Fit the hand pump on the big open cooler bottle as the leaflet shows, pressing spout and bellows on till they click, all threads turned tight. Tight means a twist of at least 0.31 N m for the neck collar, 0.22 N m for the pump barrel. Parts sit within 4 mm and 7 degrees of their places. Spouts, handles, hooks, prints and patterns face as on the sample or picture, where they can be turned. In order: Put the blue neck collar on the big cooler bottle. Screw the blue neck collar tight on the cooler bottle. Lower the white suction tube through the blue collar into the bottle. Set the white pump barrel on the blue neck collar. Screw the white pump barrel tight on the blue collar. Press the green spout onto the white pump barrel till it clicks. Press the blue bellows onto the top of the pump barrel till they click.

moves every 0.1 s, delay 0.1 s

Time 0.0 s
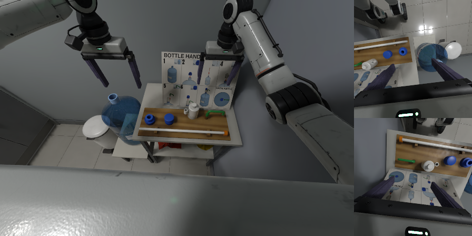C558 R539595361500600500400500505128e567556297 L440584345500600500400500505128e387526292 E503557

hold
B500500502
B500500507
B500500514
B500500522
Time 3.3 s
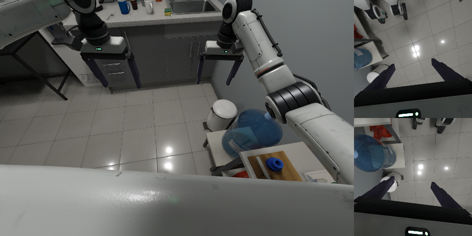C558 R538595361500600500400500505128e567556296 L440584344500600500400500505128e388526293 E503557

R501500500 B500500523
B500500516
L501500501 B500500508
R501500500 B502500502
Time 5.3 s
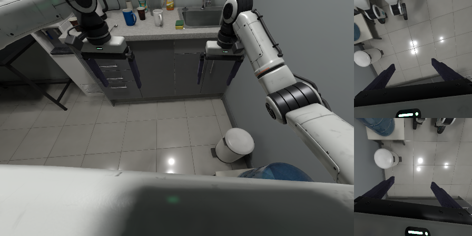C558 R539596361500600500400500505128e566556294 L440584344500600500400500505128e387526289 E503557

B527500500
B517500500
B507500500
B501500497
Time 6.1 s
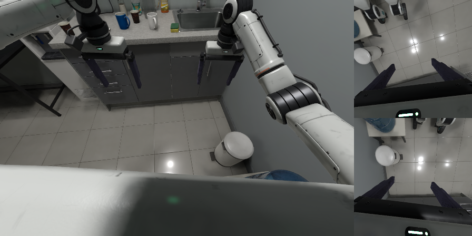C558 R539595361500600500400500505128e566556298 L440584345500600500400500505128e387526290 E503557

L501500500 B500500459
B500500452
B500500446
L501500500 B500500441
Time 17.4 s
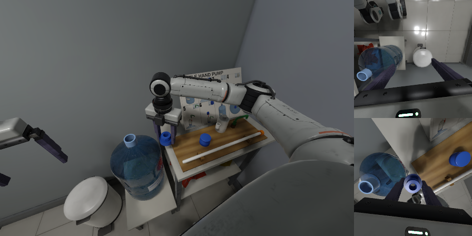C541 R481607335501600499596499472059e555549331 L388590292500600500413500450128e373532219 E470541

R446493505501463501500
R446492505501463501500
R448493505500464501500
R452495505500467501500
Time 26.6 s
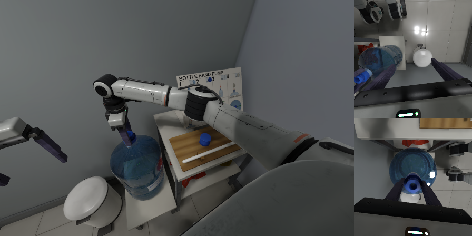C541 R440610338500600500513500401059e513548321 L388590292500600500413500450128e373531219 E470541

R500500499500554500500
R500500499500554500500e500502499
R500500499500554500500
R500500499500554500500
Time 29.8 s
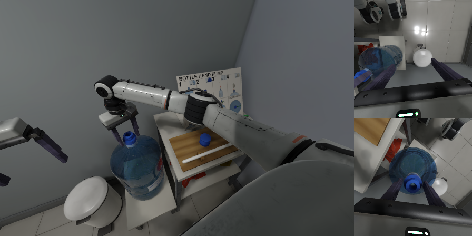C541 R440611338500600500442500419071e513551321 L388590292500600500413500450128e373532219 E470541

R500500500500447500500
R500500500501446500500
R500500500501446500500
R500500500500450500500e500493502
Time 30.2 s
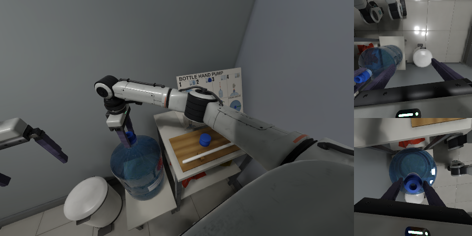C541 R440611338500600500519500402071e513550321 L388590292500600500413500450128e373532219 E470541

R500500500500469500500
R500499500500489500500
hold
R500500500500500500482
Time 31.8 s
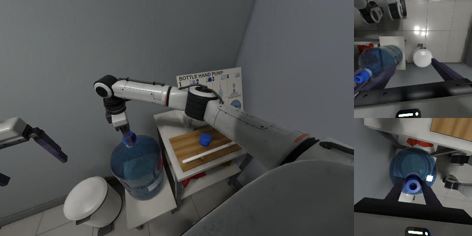C541 R440610338500600500534500406059e513548321 L388590292500600500413500450128e373531219 E470541

R500500500500554500500
R500500499500554500500e500502499
R500500499500554500500
R500500499500553500500
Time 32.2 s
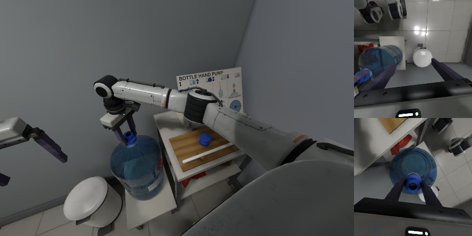C541 R440611338500600500454500411059e513550321 L388590292500600500413500450128e373532219 E470541

R500501499500553500500
R500501499500554500500
R500501499500554500500e500503499
R500501499500554500500
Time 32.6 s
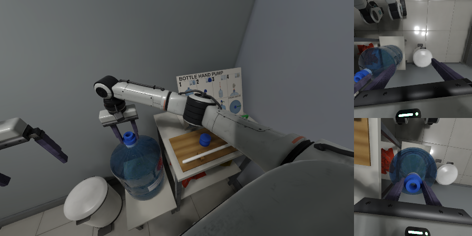C541 R440611338500600500404500473059e512553320 L388590292500600500413500450128e373532219 E470541

R500501499500554500500
R500501499500553500500
R499501499500553500500e500504498
R499501499500553500500
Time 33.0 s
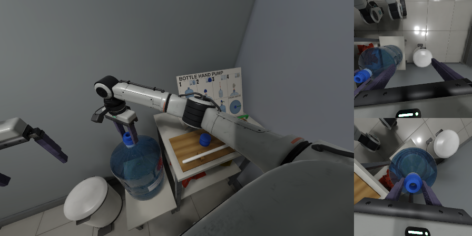C541 R440611338500600500414500552059e512555319 L388590292500600500413500450128e373532219 E470541

R499501499500547500500
R499501499500539500500
R499501499500530500500
R499500499500521500500
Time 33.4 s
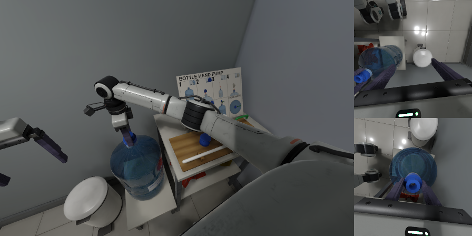C541 R440611338500600500468500595059e511557318 L388590292500600500413500450128e373532219 E470541

R499500499500512500500
hold
hold
R500500500500504500516
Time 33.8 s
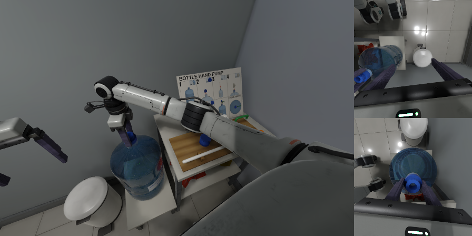C541 R440611338500600500485500599059e511557318 L388590292500600500413500450128e373532219 E470541

hold
hold
hold
hold
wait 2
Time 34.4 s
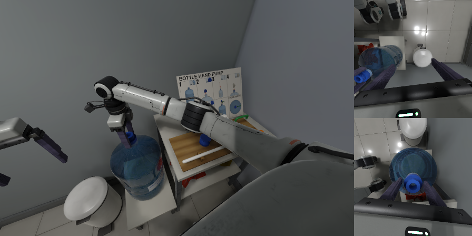C541 R440611338500600500487500599075e511557318 L388590292500600500413500450128e373532219 E470541

hold
R500490500500500500475
R502479500
R514472501500499500500e513490510
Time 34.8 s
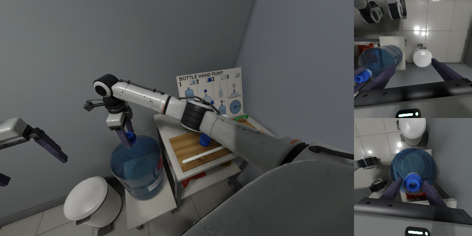C541 R440608338500600500488500599075e511557318 L388590292500600500413500450128e373532219 E470541

R531471504500498500500e528494517
R547480506500497500500e545499521
R558491507499497500500e559495523
R564497507499497499500e567486521
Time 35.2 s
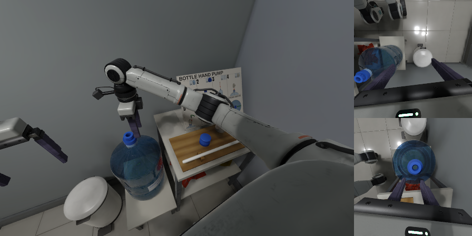C541 R456598340499600501485499599050e523554325 L388590292500600500413500450128e373532219 E470541

R565498507499497499500e570483514
R565498506499497499500e568487506
R565498506e563493499
R564499506499498499500e560497493
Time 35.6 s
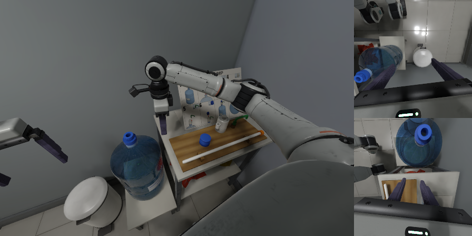C541 R484597343499600501481499598050e553549331 L388590292500600500413500450128e373532219 E470541

R564498506498497499500e559496488
R564498507499497499500
R564498507499497500500
R564498507499497500500
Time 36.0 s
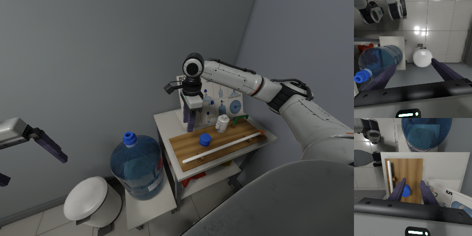C541 R512596346499600501477499597050e579547326 L388590292500600500413500450128e373532219 E470541

R564498507500497499500
R563498507500497499500
R563497507499498499500
R564497507499498499500
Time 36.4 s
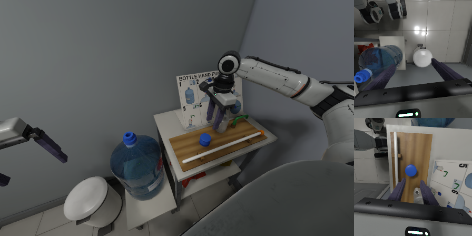C541 R540595349499600500472500596050e601543313 L388590292500600500413500450128e373532219 E470541

R563498507500497499500
R563498507500497499500
R563497507500497500500
R563497507500497500500
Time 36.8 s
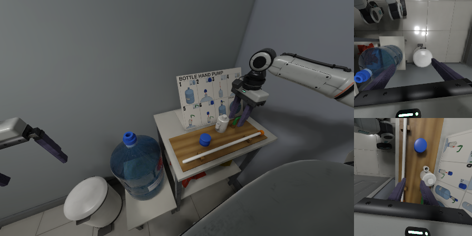C541 R568594352500600500468500595050e615536297 L388590292500600500413500450128e373532219 E470541

R563498507
R563502507500498499500
R561507506500497499500
R549521505501497499500
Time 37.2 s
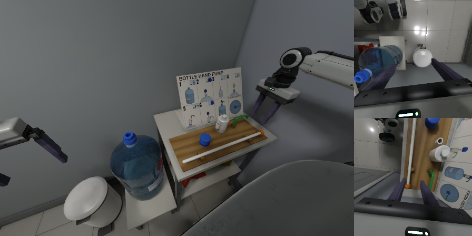C541 R596594355499600499465500594050e621531286 L388590292500600500413500450128e373532219 E470541

R536534504
R520534503500499499500
R507526501
R500516500
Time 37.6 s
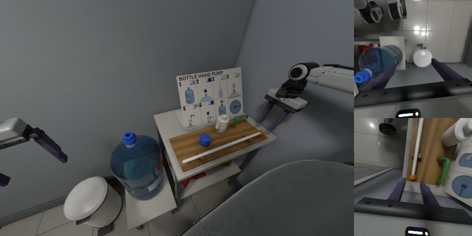C541 R610607357500600500463500593050e622529283 L388590292500600500413500450128e373532219 E470541

R500507500
hold
hold
R499500500
hold
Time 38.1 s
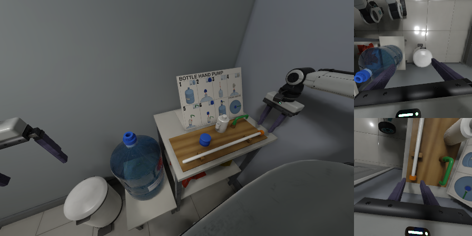C541 R610610357500600500463500593050e622529284 L388590292500600500413500450128e373532219 E470541

R500501500
R500506499
R500513498
R499519499
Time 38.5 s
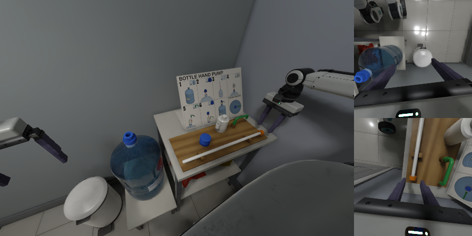C541 R610611356500600500463500593050e622529284 L388590292500600500413500450128e373532219 E470541

R499521499
R500519499
R501513500
R501507500
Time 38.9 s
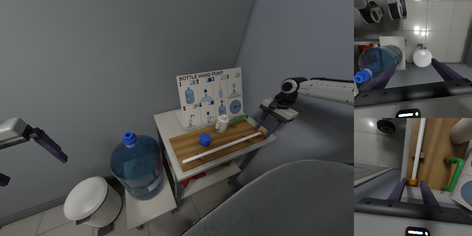C541 R609619356500600500463500593050e622530285 L388590292500600500413500450128e373532219 E470541

hold
hold
R500500500500500500460
R500500500500500500460
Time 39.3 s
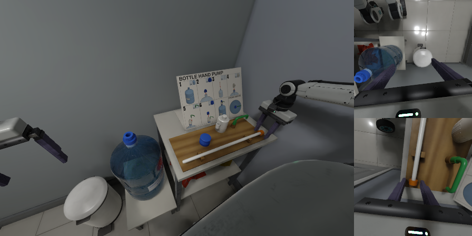C541 R610621356500600500463500593050e621530286 L388590292500600500413500450128e373532219 E470541

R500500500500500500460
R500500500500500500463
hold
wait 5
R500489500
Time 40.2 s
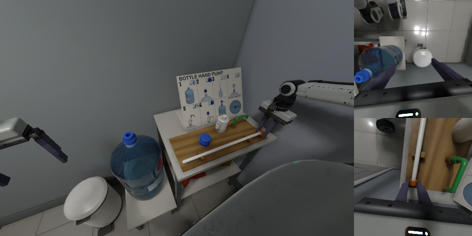C541 R610621356500600500463500593027e621530286 L388590292500600500413500450128e373532219 E470541

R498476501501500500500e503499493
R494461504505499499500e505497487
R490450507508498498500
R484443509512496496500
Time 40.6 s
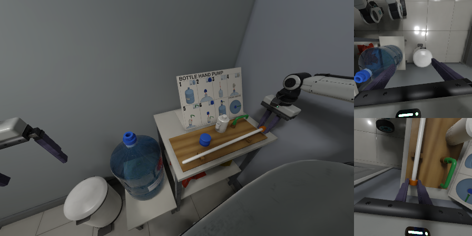C541 R608611357501600503462497593028e623529282 L388590292500600500413500450128e373532219 E470541

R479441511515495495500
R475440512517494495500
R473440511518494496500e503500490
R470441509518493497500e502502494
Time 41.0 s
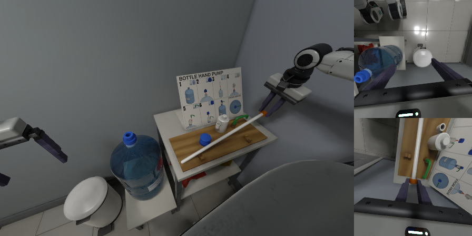C541 R600585361508596526455480587027e625526275 L388590292500600500413500450128e373532219 E470541

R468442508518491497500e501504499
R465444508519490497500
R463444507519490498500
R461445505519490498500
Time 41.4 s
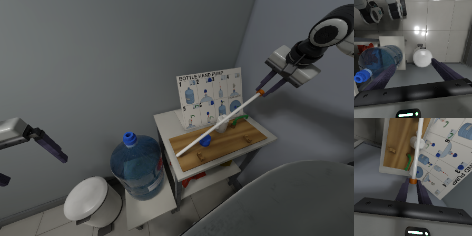C541 R586559365508584553443460572027e625528275 L388590292500600500413500450128e373532219 E470541

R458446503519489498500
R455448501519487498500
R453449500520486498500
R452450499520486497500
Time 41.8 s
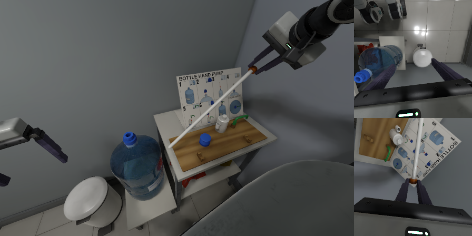C541 R567535366500565576431445547027e623530282 L388590292500600500413500450128e373532219 E470541

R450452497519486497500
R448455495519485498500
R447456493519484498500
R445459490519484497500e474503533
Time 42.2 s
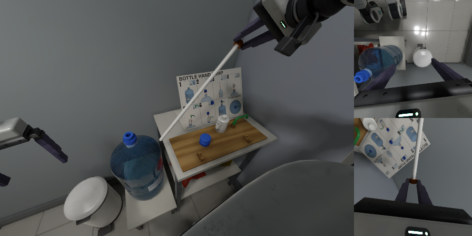C541 R545514365484540590421439513027e615533298 L388590292500600500413500450128e373532219 E470541

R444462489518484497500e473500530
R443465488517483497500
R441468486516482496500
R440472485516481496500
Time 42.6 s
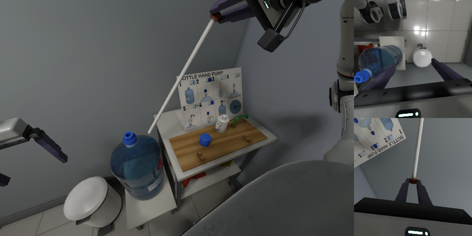C541 R521496360463516591420445477027e602534312 L388590292500600500413500450128e373532219 E470541

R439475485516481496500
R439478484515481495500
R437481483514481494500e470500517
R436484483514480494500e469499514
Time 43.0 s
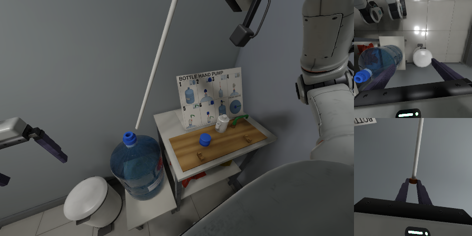C541 R494485353439500579427461444027e588534322 L388590292500600500413500450128e373532219 E470541

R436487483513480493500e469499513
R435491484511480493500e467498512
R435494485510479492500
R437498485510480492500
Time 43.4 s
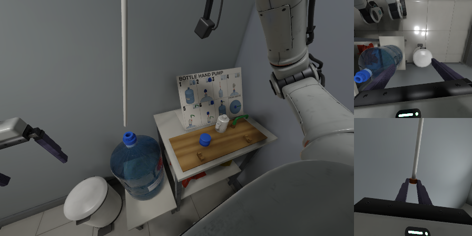C541 R465479346418494557445481419027e573533328 L388590292500600500413500450128e373532219 E470541

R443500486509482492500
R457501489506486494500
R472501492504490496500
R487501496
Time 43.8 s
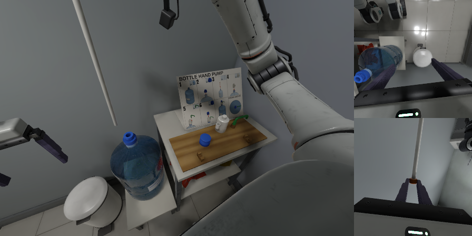C541 R441479340405499533467498405027e558531331 L388590292500600500413500450128e373532219 E470541

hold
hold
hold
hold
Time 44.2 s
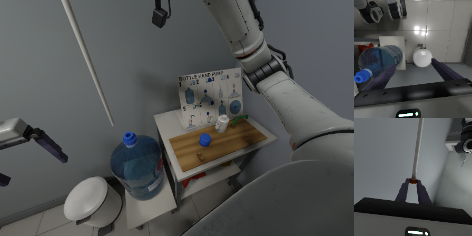C541 R437479339404500529471500404027e556530331 L388590292500600500413500450128e373532219 E470541

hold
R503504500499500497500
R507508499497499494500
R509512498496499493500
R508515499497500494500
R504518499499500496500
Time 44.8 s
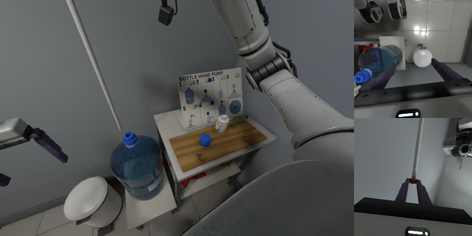C541 R440482338404508528472498404027e558529331 L388590292500600500413500450128e373532219 E470541

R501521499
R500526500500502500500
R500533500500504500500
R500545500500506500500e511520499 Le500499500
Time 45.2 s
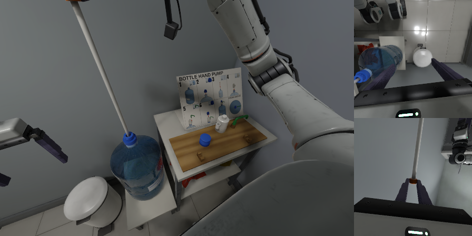C541 R441492338405511529471498404027e561533331 L388590292500600500413500450128e373532219 E470541

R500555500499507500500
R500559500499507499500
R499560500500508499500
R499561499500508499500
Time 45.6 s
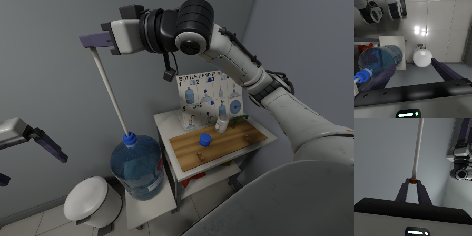C541 R441515338408512538461498408027e565545330 L388590292500600500413500450128e373531219 E470541

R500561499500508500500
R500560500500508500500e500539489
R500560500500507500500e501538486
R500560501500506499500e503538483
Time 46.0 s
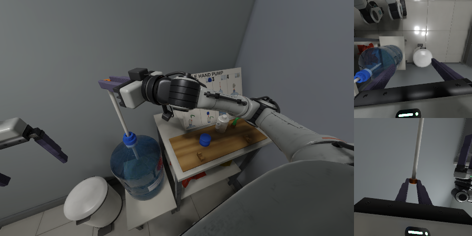C541 R441542338414511549450498413027e565562326 L388590292500600500413500450128e373531219 E470541

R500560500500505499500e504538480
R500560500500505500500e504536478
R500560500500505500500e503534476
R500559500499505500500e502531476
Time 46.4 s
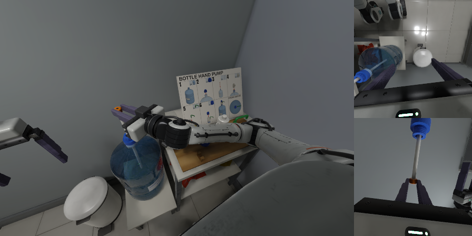C541 R441568338418511556443498418027e567579317 L388590292500600500413500450128e373531219 E470541

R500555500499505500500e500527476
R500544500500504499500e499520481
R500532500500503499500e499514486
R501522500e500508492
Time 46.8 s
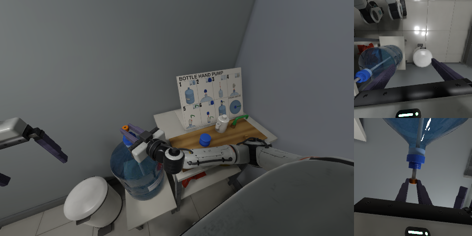C541 R440592338422511562438498422027e567592307 L388590292500600500413500450128e373531219 E470541

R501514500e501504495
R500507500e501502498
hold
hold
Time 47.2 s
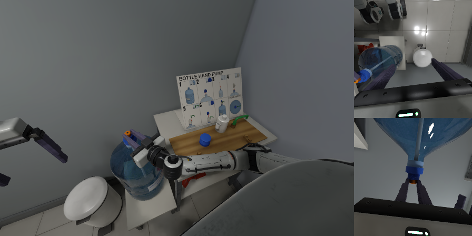C541 R440599338423512563437498423027e567594304 L388590292500600500413500450128e373531219 E470541

hold
R500501500500500500524
hold
hold
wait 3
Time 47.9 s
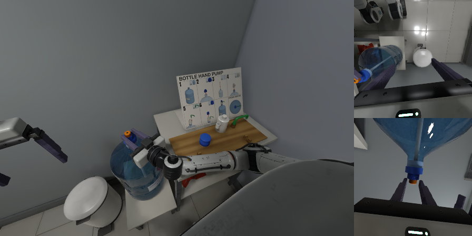C541 R440599338423512563436498423051e567594304 L388590292500600500413500450128e373531219 E470541

hold
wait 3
R500498500500500500523
R500490500
R503481501498500500500
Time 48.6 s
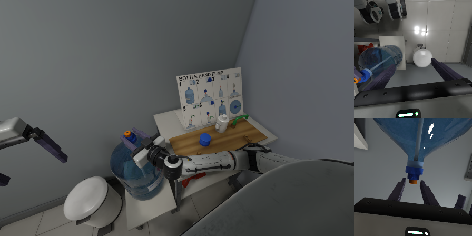C541 R440599338423512563437498423051e567594304 L388590292500600500413500450128e373531219 E470541

R514476506489502498500
R527476509479504496500e514469525
R542486512474504494500
R554498514473505494500
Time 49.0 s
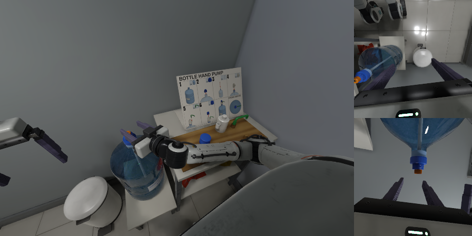C541 R447589340426524562434487426074e570586311 L388590292500600500413500450128e373531219 E470541

R560503516474507494500 L500500500
R560504516475508493500
R560504516476509493500
R561505517476511492500e539455492
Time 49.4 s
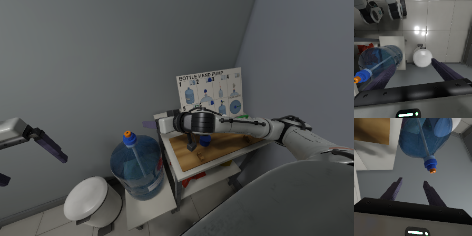C541 R472589346435554553426468442074e589568314 L388590292500600500413500450128e373531219 E470541

R562504517477512492500
R562502517477513492500
R562502515478514491500
R561502515479514490500
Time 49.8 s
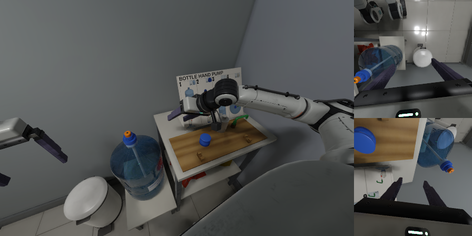C541 R499591354451577540413461469074e604551309 L388590292500600500413500450128e373531219 E470541

R561503515480515489500
R562502514481515488500
R562501514482516487500
R562501514483517486500
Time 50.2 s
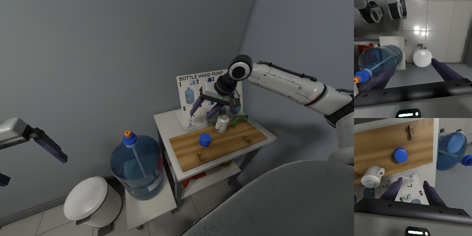C541 R526591360471593523404471500074e608545306 L388590292500600500413500450128e373531219 E470541

R558502514485516486500
R552503512488514487500
R539506509491511489500
R525508506495507492500
